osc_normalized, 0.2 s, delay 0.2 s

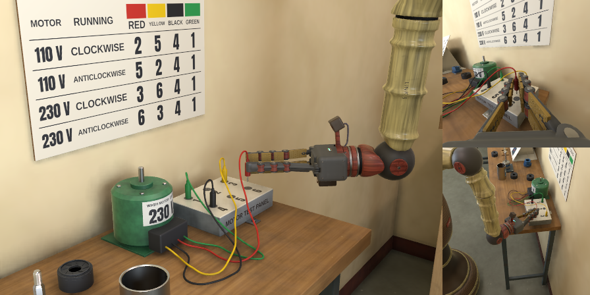R 693 48 91, 68 74 -6, 74 -68 0, 11. Base. Camera 6 703 419, 74 -61 -29, -63 -77 0

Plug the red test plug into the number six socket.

[-0.007, -0.002, -0.033, 0.005, -0.004, 0.001, 1.00, 0.000, 0.000, 0.000]
